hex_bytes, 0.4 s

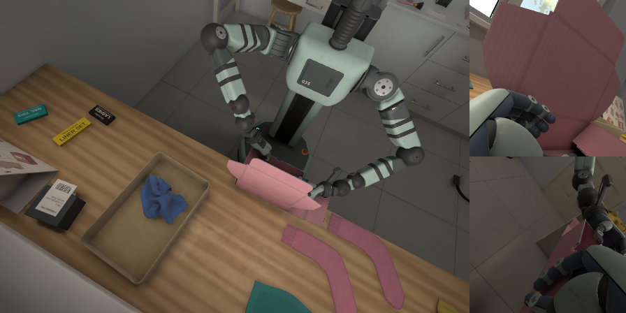R 209 873 458, 1 100 -1, 90 -1 -43, 5, tips 18 32 104, 18 51 105, 2 50 106, -11 54 102. L 330 841 318, -87 10 48, 49 24 84, 40, tips 16 -14 104, 18 -67 105, 4 -67 105, -8 -68 102. Base. Camera 1664, 10 89 45, 99 -11 0

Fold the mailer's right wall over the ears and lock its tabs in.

7DF81476F6018048419C37D47717FF8008508048098697F87FF845801800800800800800800796800800800800800800800800800800800800800800800
